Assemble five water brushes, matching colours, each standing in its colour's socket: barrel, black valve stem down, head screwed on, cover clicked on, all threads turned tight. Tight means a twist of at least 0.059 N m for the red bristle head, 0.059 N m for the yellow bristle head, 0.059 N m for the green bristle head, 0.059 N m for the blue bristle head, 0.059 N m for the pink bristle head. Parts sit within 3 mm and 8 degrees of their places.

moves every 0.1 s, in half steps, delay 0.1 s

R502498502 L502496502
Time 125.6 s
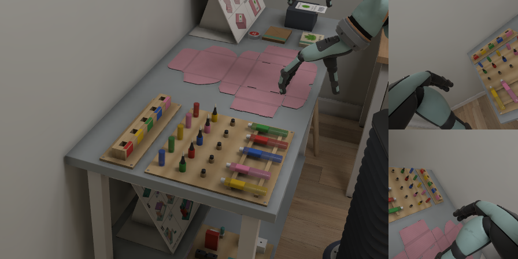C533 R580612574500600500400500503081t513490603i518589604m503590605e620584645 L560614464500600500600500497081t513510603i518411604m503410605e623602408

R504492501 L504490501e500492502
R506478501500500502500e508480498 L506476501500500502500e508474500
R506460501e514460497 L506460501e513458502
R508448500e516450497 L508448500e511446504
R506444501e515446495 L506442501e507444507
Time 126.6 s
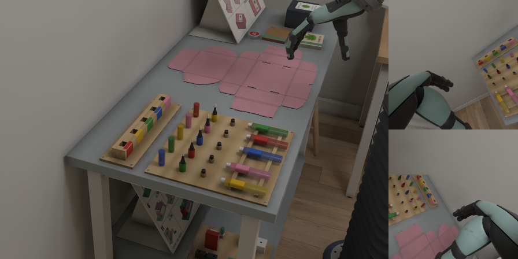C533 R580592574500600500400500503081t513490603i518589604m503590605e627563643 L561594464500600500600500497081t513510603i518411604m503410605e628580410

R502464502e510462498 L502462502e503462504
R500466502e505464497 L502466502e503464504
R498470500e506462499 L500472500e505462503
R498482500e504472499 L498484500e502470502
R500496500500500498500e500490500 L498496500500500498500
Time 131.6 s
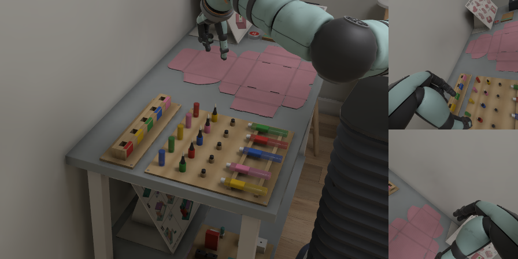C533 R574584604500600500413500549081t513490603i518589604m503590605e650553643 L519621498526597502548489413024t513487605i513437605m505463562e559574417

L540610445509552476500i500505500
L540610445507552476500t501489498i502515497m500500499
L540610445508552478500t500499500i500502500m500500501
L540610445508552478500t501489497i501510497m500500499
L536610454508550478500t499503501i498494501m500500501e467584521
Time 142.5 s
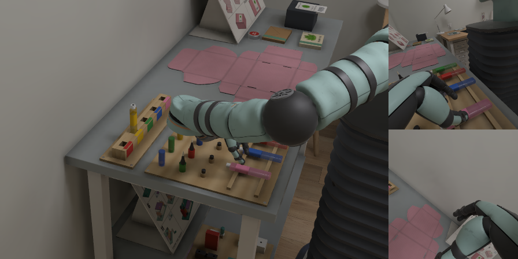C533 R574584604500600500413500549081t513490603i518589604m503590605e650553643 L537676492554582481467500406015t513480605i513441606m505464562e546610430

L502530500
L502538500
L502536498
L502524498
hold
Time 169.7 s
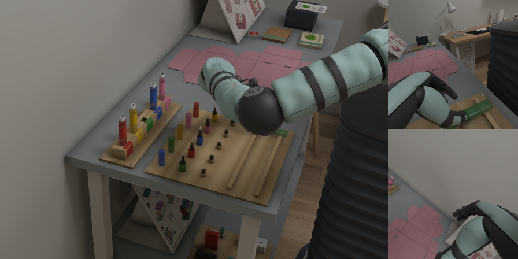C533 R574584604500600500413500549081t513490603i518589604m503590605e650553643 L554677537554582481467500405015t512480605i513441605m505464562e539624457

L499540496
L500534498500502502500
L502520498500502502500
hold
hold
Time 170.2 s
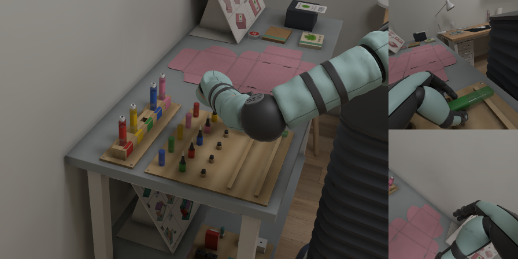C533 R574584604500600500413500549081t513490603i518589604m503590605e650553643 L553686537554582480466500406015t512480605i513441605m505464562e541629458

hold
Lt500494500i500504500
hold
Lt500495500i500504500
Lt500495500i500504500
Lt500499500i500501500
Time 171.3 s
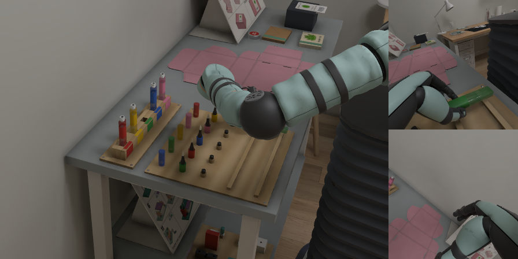C533 R574584604500600500413500549081t513490603i518589604m503590605e650553643 L551677537546587483465500406007t512474605i513446605m505464559e539623455

L451416490516506560500e483426458
L441418490518506570500
L428424488521508573500
L413436483521508573500
L398454480520506567500
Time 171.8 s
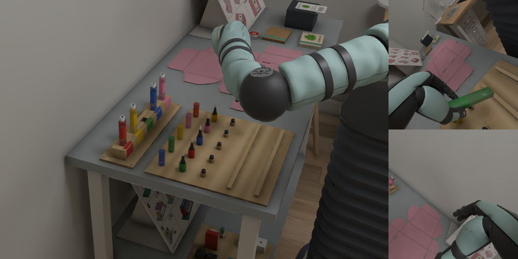C533 R574584604500600500413500549081t513490603i518589604m503590605e650553643 L531657534483598499462492408007t512474605i513446605m505464558e538606442

L385472476519506562500
L377486476516506558500
L375496478515504552500
L382504491512502540500
L395514507508502527500
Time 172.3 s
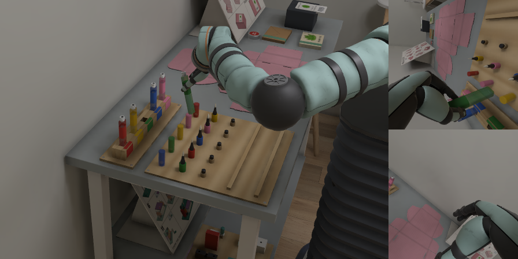C533 R574584604500600500413500549081t513490603i518589604m503590605e650553643 L496653530438577514463487408007t512474605i513446605m505464558e541608436

L406520521503500516500
L413524532
L431530530
L457536521500500502500
L480532512
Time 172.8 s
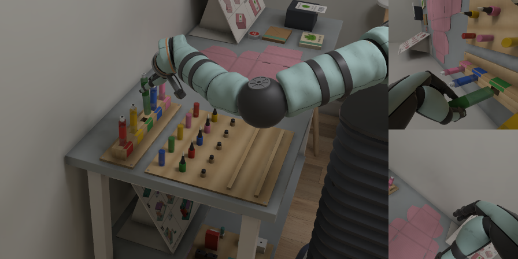C533 R574584604500600500413500549081t513490603i518589604m503590605e650553643 L475661536433572515463486408007t512474605i513446605m505464558e537616450

hold
hold
hold
hold
L502500500497496496500
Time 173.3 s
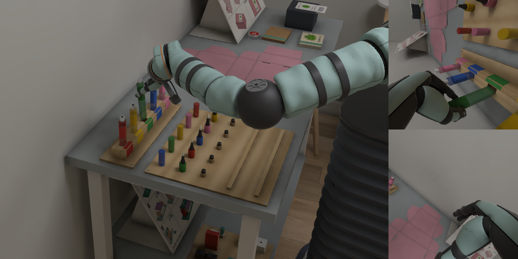C533 R574584604500600500413500549081t513490603i518589604m503590605e650553643 L474663536433572516463486408007t512474605i513446605m505464558e537617452

L500502500496496493500
L500502502499498494500
L501502504
L501502506
L499502506t501495498i500504499m500500499
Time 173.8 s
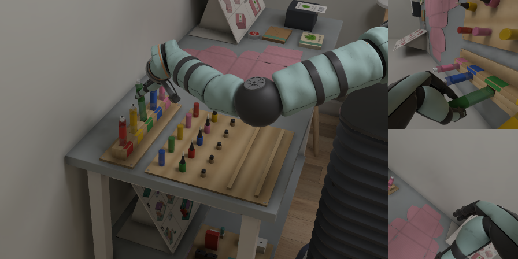C533 R574584604500600500413500549081t513490603i518589604m503590605e650553643 L474664537435575513465486407007t512474605i513446605m505464558e537617454

L499500506
L499500506
L502502502502500502500
L507502494507500505500
L511504485514498509500
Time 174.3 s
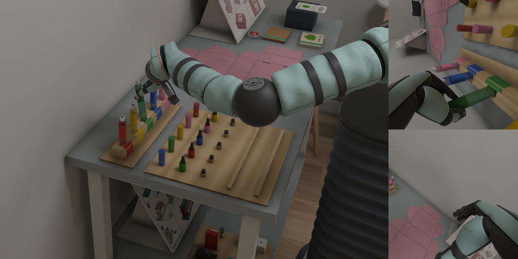C533 R574584604500600500413500549081t513490603i518589604m503590605e650553643 L473666538434574515465487407006t512474604i513446605m505464557e537619454

L513506481519498514500
L513508481522498516500
L513514485519498514500
L508518490514500509500
L505518495509500504500
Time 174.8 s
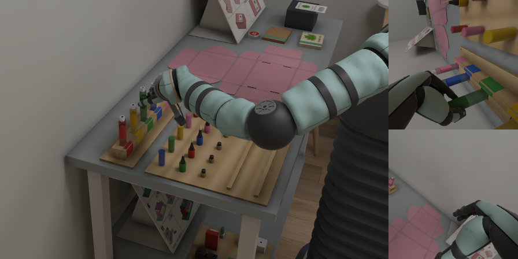C533 R574584604500600500413500549081t513490603i518589604m503590605e650553643 L476669534426562525467499406006t512474604i513446605m505464557e543626446

L504516497
L504512499500500502500
hold
hold
hold
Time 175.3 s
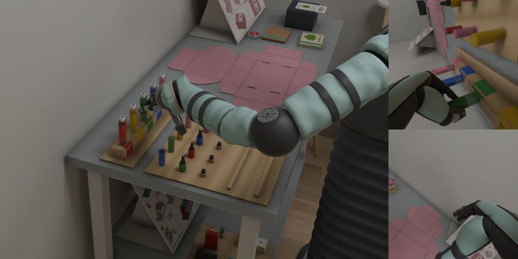C533 R574584604500600500413500549081t513490603i518589604m503590605e650553643 L476672534425561526467500406006t512474604i513446605m505464557e544628446

hold
L502500500t501498500i500502500
Lt501500500i500501500
Lt500501500i500499500
Lt500502500i500498500
L502494502t500502500i500497500
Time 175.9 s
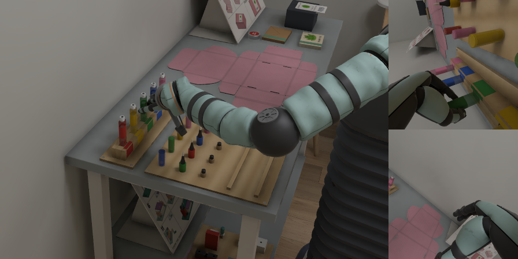C533 R574584604500600500413500549081t513490603i518589604m503590605e650553643 L476673534425561526467500406009t512475604i513444605m505464557e544628446

L506492499t500502500
L526480489500498498500t500503500m500500502
L550466474501492494500t501502500m500501503
L567464450502478479500t501502500
L571466428501464465500m500500502
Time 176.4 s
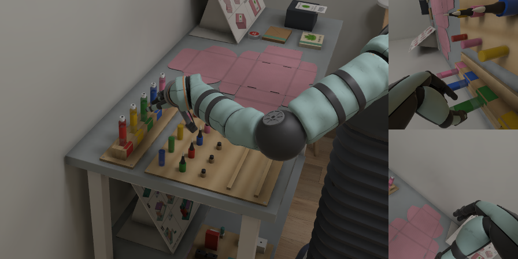C533 R574584604500600500413500549081t513490603i518589604m503590605e650553643 L485668528428566520475503403013t512478604i513442606m505465560e548625436

L570468412501452457500
L568472405502444451500m500499501e545480432
L570484400502444451500m500499501
L570500400501448453500m500499501
L566526405500456459500m500500501
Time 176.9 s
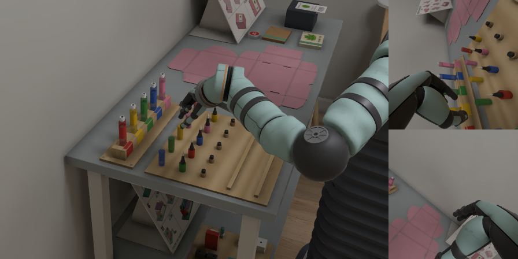C533 R574584604500600500413500549081t513490603i518589604m503590605e650553643 L505664501459591494525505403014t513479604i513442606m506464561e561617417

L561550416501464467500
L542560445500478480500
L521558473498490490500
L509534492
hold
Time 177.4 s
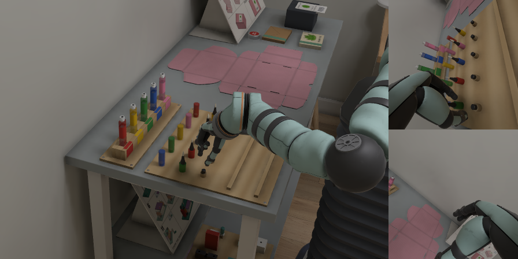C533 R574584604500600500413500549081t513490603i518589604m503590605e650553643 L515678489477597489543500410014t513479604i513442606m506464562e570618411

L502498500500500500500
hold
hold
L502512500
L502528500
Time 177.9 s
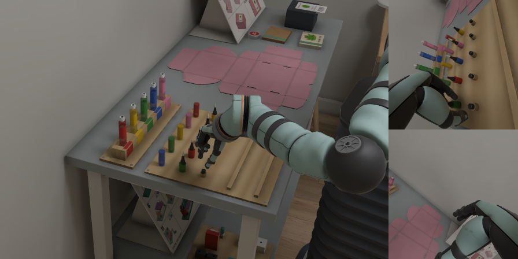C533 R574584604500600500413500549081t513490603i518589604m503590605e650553643 L515679488477597489543500410014t513479604i513442606m506464562e570619411

L502530498
L502524500
L502514500
hold
hold
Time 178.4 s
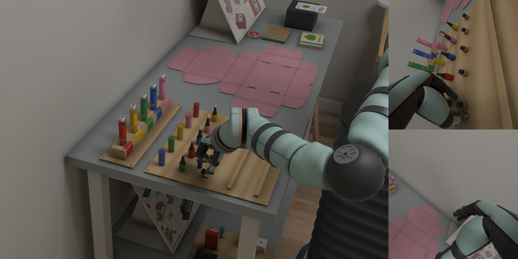C533 R574584604500600500413500549081t513490603i518589604m503590605e650553643 L515685488477597489543500410014t513479604i513442606m506464562e571623412

hold
Lt500495500i500506500
L502496500
Li500506500
Lt500496500i501506500
Lt500496500i501506500
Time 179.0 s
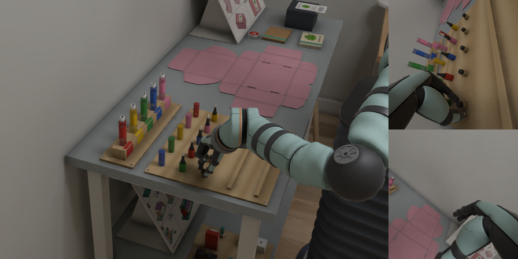C533 R574584604500600500413500549081t513490603i518589604m503590605e650553643 L515685488477597489543500410005t513474604i513449606m506464562e571623412

Lt500496500i501507500
Lt500496500i500502499
Lt500499500i501505499
Lt500496499i501507498m500500499
Lm500500498
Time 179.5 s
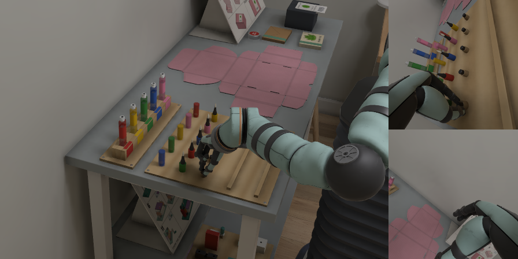C533 R574584604500600500413500549081t513490603i518589604m503590605e650553643 L515685488477597489543500410001t513471605i513452606m506464562e571623412

L502486500t500495499i501508498m500500497
L500462500e495484497
L489438504m500500498e483468497
L472422512
L451418520
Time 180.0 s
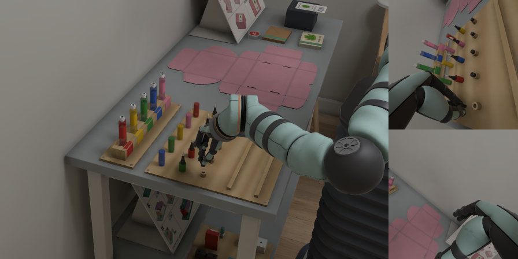C533 R574584604500600500413500549081t513490603i518589604m503590605e650553643 L511673489477597489543500410001t512472605i513453606m506464558e567616411

L428422529
L413434534
L408450537
L406460537
L406464537
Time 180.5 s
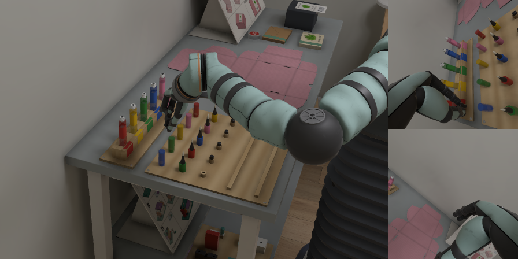C533 R574584604500600500413500549081t513490603i518589604m503590605e650553643 L487658498477597489543500410001t512472605i513454606m506464558e551613424

L415472534
L430486528
L445500521
L460510516
L475510509
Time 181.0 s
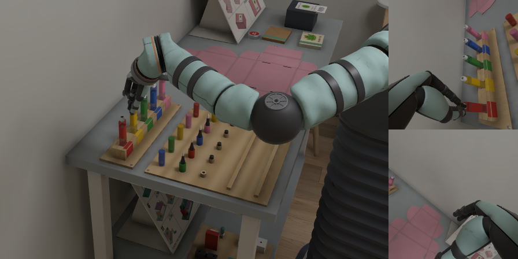C533 R574584604500600500413500549081t513490603i518589604m503590605e650553643 L469656505477597489543500409001t512472605i513454606m506464558e542616440

L491506504t502494498i501505498m500499499
hold
hold
hold
hold
